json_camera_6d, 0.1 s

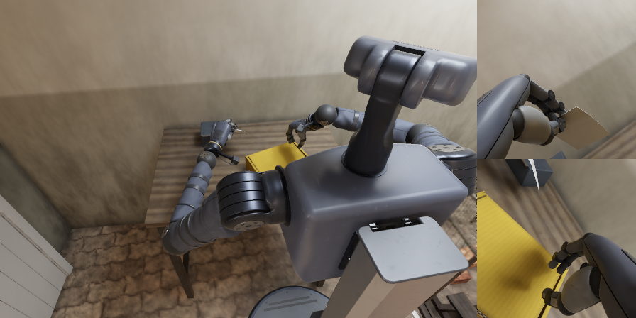R 238 -67 1142, 3 72 70, -56 -57 60, 30, tips 15 25 124, 23 69 126, 6 69 125, -10 40 66, -22 39 60. L -24 -126 1156, 34 -19 92, -13 96 25, 0, tips 15 -42 123, 24 -52 125, 5 -53 125, -10 -42 56, -22 -42 51. Base. Camera 873, -4 -72 -69
{"right": {"position": [0.238, -0.067, 1.142], "rotation": [-0.827, 0.409, -0.387, -0.562, -0.565, 0.604], "gripper": 0.030, "thumb": [0.015, 0.025, 0.124], "index": [0.023, 0.069, 0.126], "middle": [0.006, 0.069, 0.125], "ring": [-0.010, 0.040, 0.066], "little": [-0.022, 0.039, 0.060]}, "left": {"position": [-0.024, -0.126, 1.156], "rotation": [0.932, 0.200, -0.301, -0.127, 0.961, 0.245], "gripper": 0.000, "thumb": [0.015, -0.042, 0.123], "index": [0.024, -0.052, 0.125], "middle": [0.005, -0.053, 0.125], "ring": [-0.010, -0.042, 0.056], "little": [-0.022, -0.042, 0.051]}, "base": [0.000, 0.000, 0.000]}

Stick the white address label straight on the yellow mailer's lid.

{"right": {"position": [0.238, -0.067, 1.142], "rotation": [-0.827, 0.409, -0.387, -0.562, -0.565, 0.604], "gripper": 0.030, "thumb": [0.015, 0.024, 0.124], "index": [0.024, 0.069, 0.125], "middle": [0.006, 0.069, 0.126], "ring": [-0.010, 0.040, 0.066], "little": [-0.021, 0.039, 0.060]}, "left": {"position": [0.012, -0.115, 1.140], "rotation": [0.857, 0.300, -0.419, -0.198, 0.943, 0.269], "gripper": 0.000, "thumb": [0.017, -0.055, 0.118], "index": [0.022, -0.044, 0.122], "middle": [0.005, -0.046, 0.121], "ring": [-0.011, -0.043, 0.056], "little": [-0.021, -0.041, 0.051]}, "base": [0.000, 0.000, 0.000]}
